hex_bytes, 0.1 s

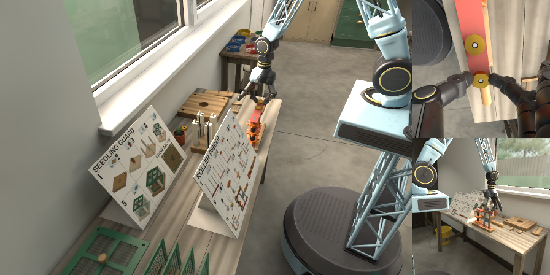R 249 694 1180, -1 100 0, -86 0 51, 22, tips 0 -24 175, 30 103 173, 0 21 177, -30 100 175. Camera 877, -2 61 79, 100 3 0

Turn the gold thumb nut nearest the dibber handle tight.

7FE7FF7F77FF8057B0F3C8007AB82E8007EF81880086684D800800800
